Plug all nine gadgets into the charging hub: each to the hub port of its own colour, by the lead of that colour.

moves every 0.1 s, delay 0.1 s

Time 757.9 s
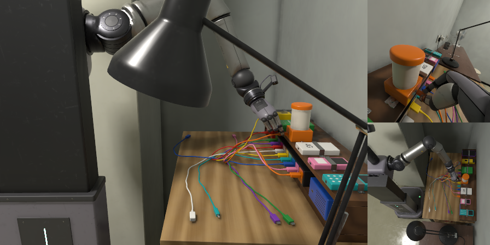C515 R574566462552585492495493400000t512531604i514546606m505537553r492537547e516467493

R503500497527499498500
R504501495537499497500
R504501498521499498500
R504500502496500500500
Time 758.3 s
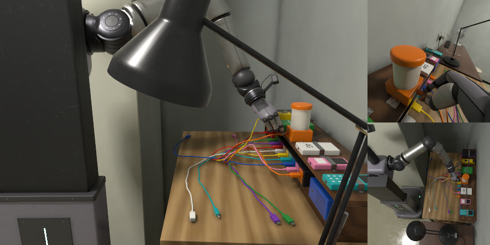C515 R574566462554584503496507400000t512532604i514546606m505537553r492537547e515465491

R504500506474500502500
R504500508464500502500
R504501505479500501500
R504501501503500500500t507533480
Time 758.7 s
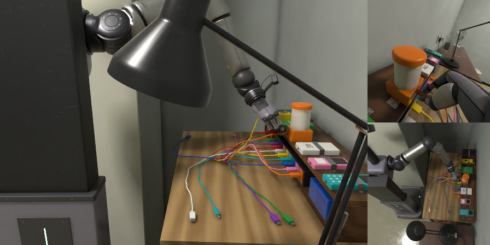C515 R574566462553585492496493400000t513532604i514546606m505537553r492537547e516467493

R502500498516500499500
R500499497
R500499498
Ri509464475
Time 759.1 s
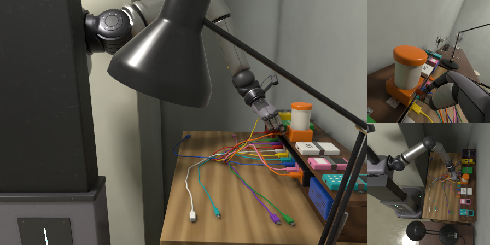C515 R574566462553585496495498400000t514532604i514546606m505537553r492537547e516466492

R500500500
hold
hold
Rt504529485i507468480
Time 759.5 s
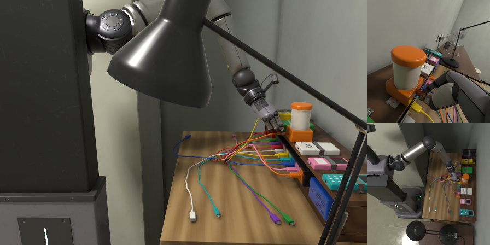C515 R574566462553585497495500400000t514532604i514546606m505537553r492537547e515465492

R500500500t502513495i503485494
Rt500499500i500501500
R499498500t500498500i499502500
R495489501t499498500i497503500
R488480499500499500500t500497500i499503500
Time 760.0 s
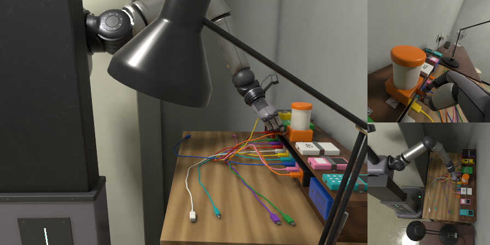C515 R574566462553585497495500400001t514529604i514548606m505537553r492537547e515465492

R482474493497494501500t500493500i499508499m500499504r500499503
R479475483494487502500t499495500i499506499m500499503r500498505
R480483473490480504500m500499506r500498506
R482491465487475507500m500500504r500498505e493500512
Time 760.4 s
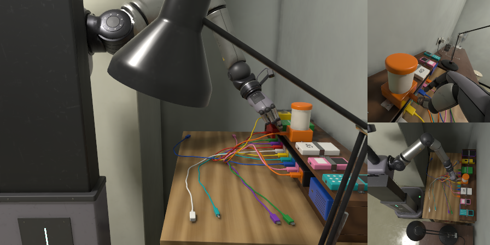C515 R570559461552585498501497400009t514524604i513554605m505536555r492535550e510459495

R483497459485471509500e505500490
R482500454483466510500m500500502r500500502e513497469
R482502451482462510500m500500502e518502464
R483505451481460511500r500500501e519511468
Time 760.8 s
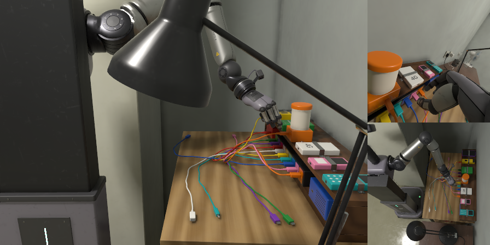C515 R565557448546589499531483406010t513523604i513556605m505536559r492534555e510458494

R485508454479460513500m500500502e520523481
R488510457477462515500e520531488
R492512459475463516500
R496514461473465517500m500501501
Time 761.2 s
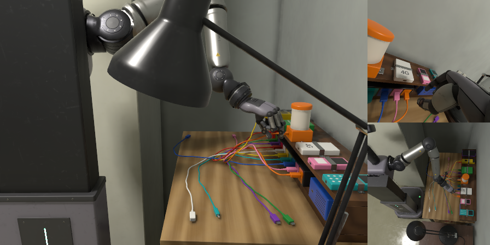C515 R560559432534594495569472434010t513523604i513556605m505536561r492534555e516463486

R498515462471466517500
R499516462470467516500
R499516463470468516500
R499517463471468516500
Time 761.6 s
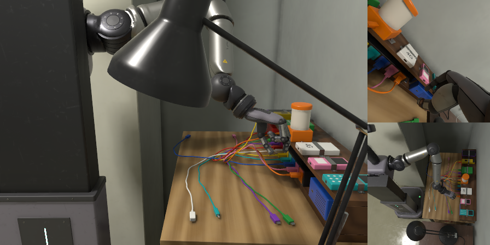C515 R558564419521595477593473474010t513523604i513556605m506537562r492534555e522475483

R499518464471469516500
R499520465473470515500
R498523467477475512500
R498529472484482508500
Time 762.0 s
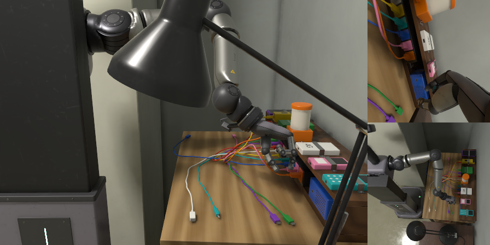C515 R558570406517587454598489514010t513523604i513556605m506537562r492534555e525485477

R497534477490490505500
R496536482
R496531486
R497521492
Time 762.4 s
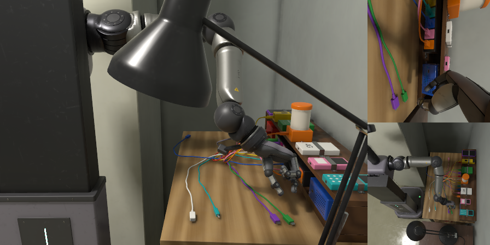C515 R558580398518581444595500531010t513523604i513556605m506537562r492534555e526494468

hold
hold
hold
hold
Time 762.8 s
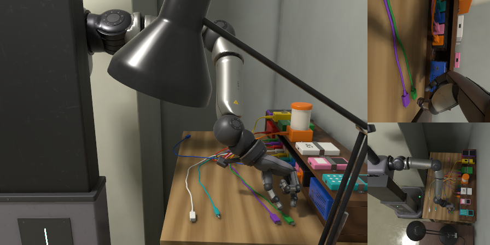C515 R557585395518581444595500531010t513523604i513556605m506537562r492534555e526498464

hold
hold
R500498501
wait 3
R501505495500499499500
R502511490
R502517490
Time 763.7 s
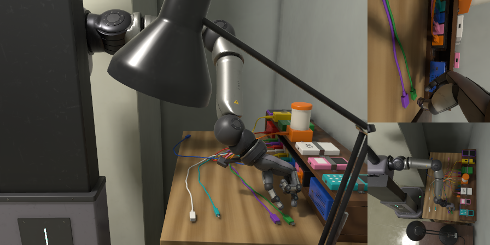C515 R557586395518581444595500531010t513523604i513556605m506537562r492534555e526498464

R500517496
R498513505
R496507511
R496502511
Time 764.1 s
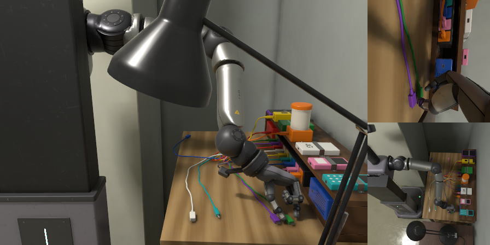C515 R558591393519581444595499532010t513523604i513556605m506537562r492534555e525502460

hold
hold
hold
hold
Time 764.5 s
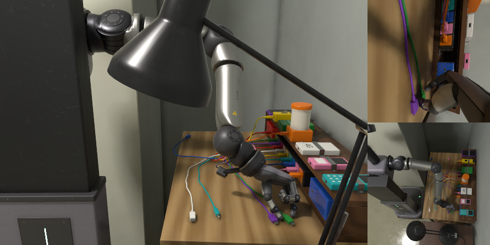C515 R557592395519581444595499532010t513523604i513556605m506537562r492534555e525501461

R499500501500499500500t500503500i500496500
R498501501
R498502501500499501500i501496500
Rt500503500i501495500
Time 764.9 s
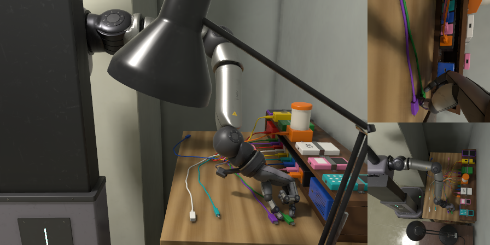C515 R557592396519581444595500532007t513525604i513553605m506537562r492534555e525501461

hold
R499499500t500503501i501494500
R500490500t500503501i501493500
R501477500t500499500
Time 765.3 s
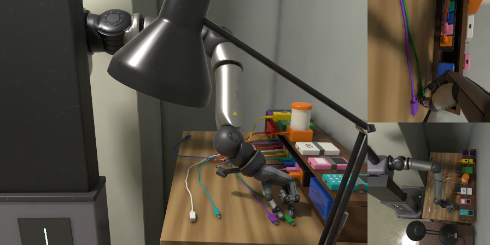C515 R557592396519581445594500533004t513527605i513551606m505537562r492534555e525501461

R503464500t500506498i501493497r500500499
R504456502500499499500t501511496i502490496m500500497r500500497
R503454508500497499500t501510497i501494497
R502456518500493500500t501511497i501492498
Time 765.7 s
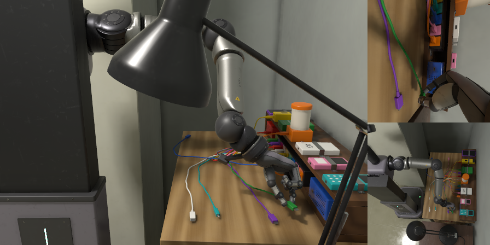C515 R558581396520581445594500533003t512527604i514548606m506537561r492534554e526497465

R498462536500487500500m500500497r500500498e498473528
R495468553500480500500i501491497r500500498e496471531
R491473565500476500500t502510497i502489496m500500497r500500498e493467533
R490475570500473500500t502511497i502487496m500500497r500500498e491469534
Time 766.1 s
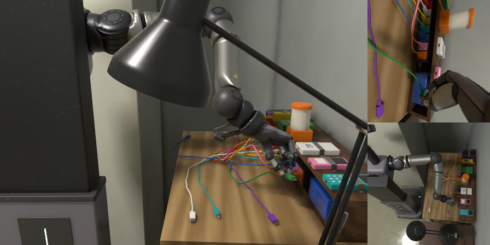C515 R558570407528581448588500547002t512528604i513549606m506537557r492534551e526489474

R490477573500473500500t502513496i502486495r500500498
R492479574500472500500t502515495i503484494m500500498r500501498
R494483575500472500500t502517494i503483493m500500498r500501498
R497488575500471500500t502519493i503482492
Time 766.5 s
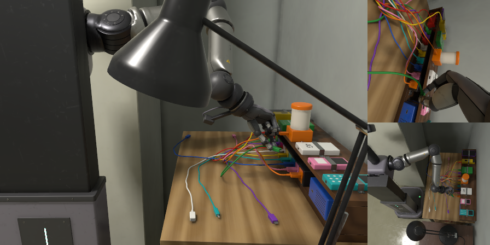C515 R557562430541581458571500571002t513528604i514548606m506537555r492534549e522479485

R500493575500471500500t503519493m500501498r500501499
R504497575501472500500r500501499e484482523
R507502575501472500500t506516494i496485493e486485518
R510505575501473500500t508510497i493489495r500501499
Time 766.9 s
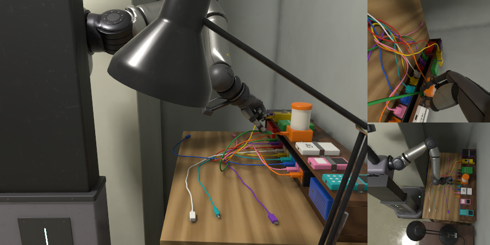C515 R558560455552581473545500589000t508532603i522545605m506538553r492535547e517472495

R511508574500473500500t509506499i494492497
R513508573500474499500i498491497m500500501
R515509564500477499500i501492497r500500501
R519510552500481500500
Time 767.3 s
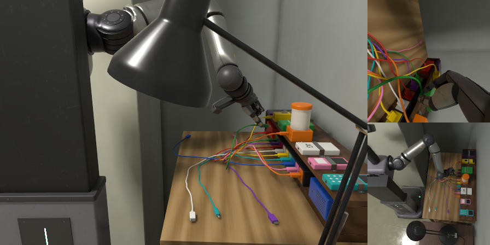C515 R562563478558581490518500598003t515528605i513549606m506538553r492536547e513469500

R523510534500487500500t501511496i501491497
R525510517t500510497
R520507506
Rt500508497
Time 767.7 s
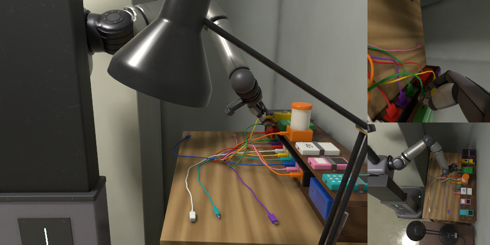C515 R570567490559581498503500600002t515529605i513550606m506538553r492536548e514472501

hold
hold
hold
hold
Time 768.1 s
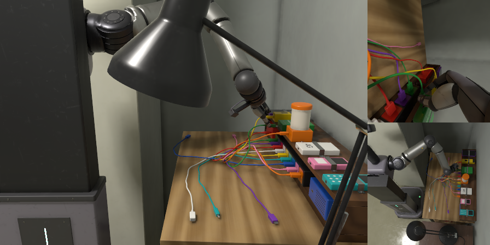C515 R572567490559581498503500600003t515528604i513549606m506538553r492536548e515473500

hold
R499499499t499509497
hold
hold
hold
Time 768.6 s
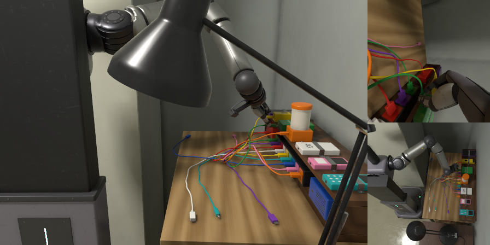C515 R572567489559581498503500600003t514528604i513549606m506538553r492536548e515473500

R500499500500496499500
R501499499500493498500
R503499499
R505499499500496499500
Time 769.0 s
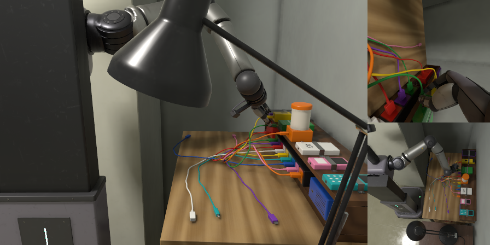C515 R572567489560580501499500600003t514528604i513549606m506538553r492536548e515474500

R505500500
R505500500
hold
Rt501510498i502490497
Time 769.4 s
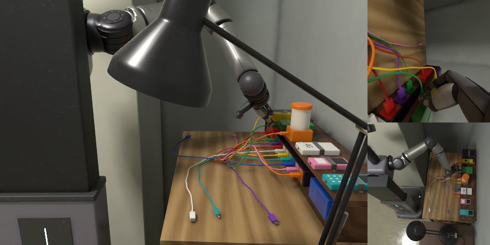C515 R574567489560580502496500600002t514528604i513549606m506538553r492536548e516475499

R502500499t500511497i502488496
Rt500513496i502486495r500500499
Rt500514495i503484494m500500499
Rt500516494i503482493
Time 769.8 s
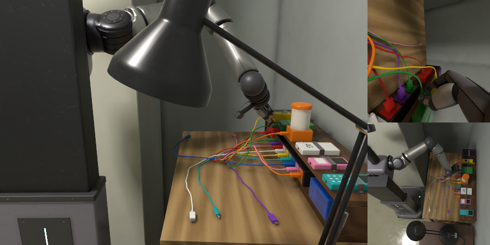C515 R574567489560580502496500600002t515529604i513549606m506538553r492536547e516475499

R501500499504500499500t501525488i505473486m500499500r500500501
R502500497512500499500t503535480i507464476r500500501
R503501497i508463476
R503500498501500500500t503535480m500501500r500500499
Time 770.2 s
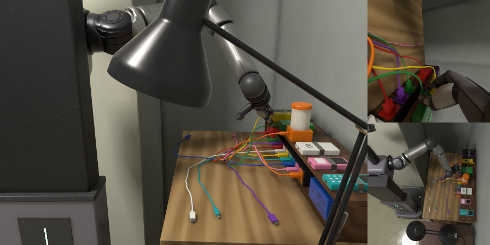C515 R574568489560579507496494600000t515530604i513549606m506537553r492536548e517476497

R503499501488500500500e493493510
R503497503480500501500i508463475
R503497502485501500500
R502498500498501500500
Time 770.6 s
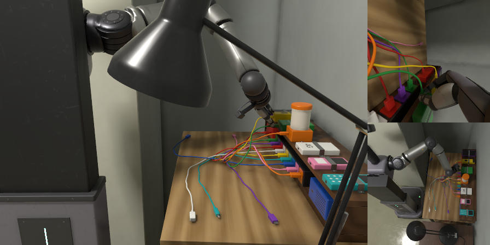C515 R574567489560580499496504600001t515530604i514549606m506538553r492536547e516475498

R502500498507500499500
R502500497508500499500
R502500498
hold
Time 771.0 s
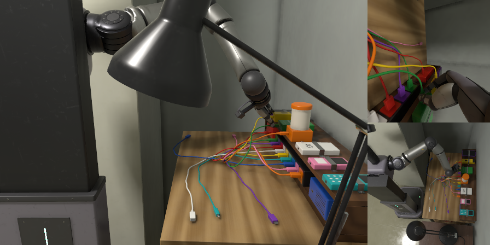C515 R574567489560580502496500600000t515530604i513549606m506538553r492536547e516475498

hold
R502501498508500499500
R503501497512500499500
R503501497506500500500
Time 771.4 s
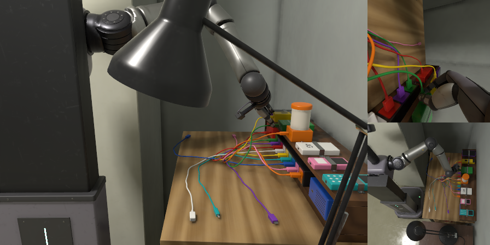C515 R574567489560579505496496600001t515530604i513549606m506538553r492536547e517475497

R504500500494500500500
R504499502484501500500
R503498503481501500500t501534480
R503498501491501500500
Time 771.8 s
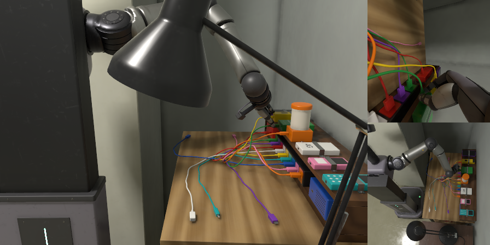C515 R575567489560580502496501600000t515531604i514549606m506538553r492536547e517476497

R502499499503500500500
R502500497508500499500
R502500497507500499500
hold
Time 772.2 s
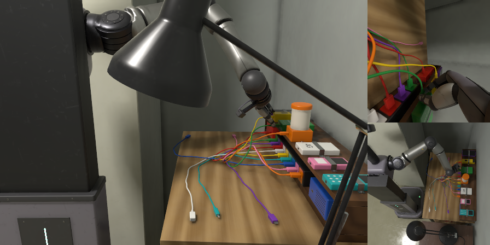C515 R575567489560580501496501600000t514531604i513549606m506538553r492536547e516475498

hold
R502500500
hold
R503500499504500500500
R505501498511500499500
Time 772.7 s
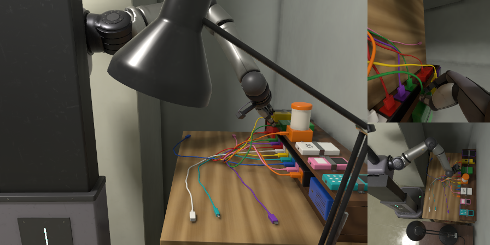C515 R575567488560580503496499600000t514531604i513549606m506538553r492536547e517475497

R506502498
R506502499500500499500
R507501501488500500500
R506499503480501501500
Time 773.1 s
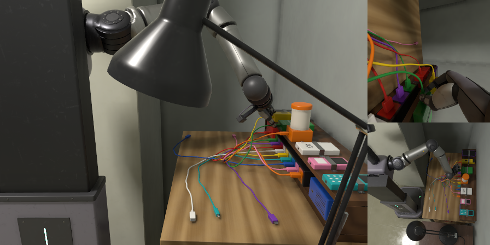C515 R575567488560579509496491600000t514531604i513549606m506538553r492536547e519477494

hold
R506500500498501500500
R504501499507500499500
R502501499
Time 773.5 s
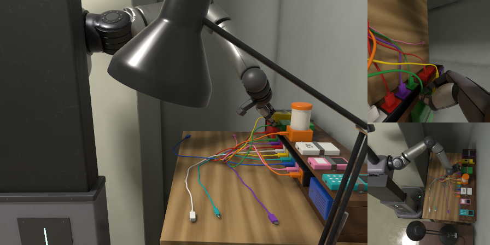C515 R576567489559580497496507600000t515531604i513549606m506538553r492536547e516475500

R501501500
hold
hold
hold
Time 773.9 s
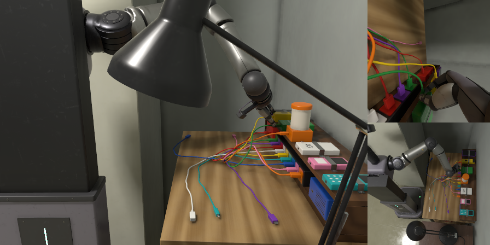C515 R575567489560580502496500600000t514531604i513549606m506538553r492536547e517476497

R500500500t501526487i506469483
R499499500t500509497i502489496
Rt500499500i500501500
R498497500t500498500i500502500
R493489500t500497500i499503500e496491502
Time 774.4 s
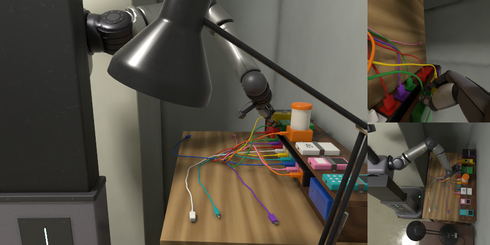C515 R575567489560580502496500600003t514529604i514551606m506538553r492536547e517475498

R487479498501501500500t500496500i499503500
R481474487501506500500t499495500i499505499m500499504r500499504
R477475471500513500500i500503499m500500504
R476483450500523500500m500500504r500500505
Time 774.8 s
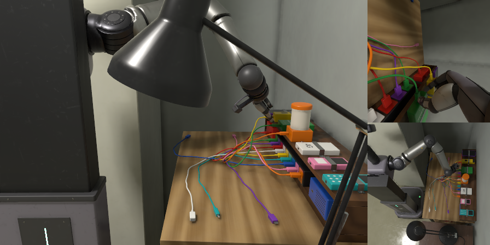C515 R571562486560580501500499600009t514525604i513555606m506538555r492535548e515471499

R477491434500530500500m500500502r500499505
R478497422500536500500i500499500m500498504
R478501418500538501500r500499503
R479505416500539501500m500499503
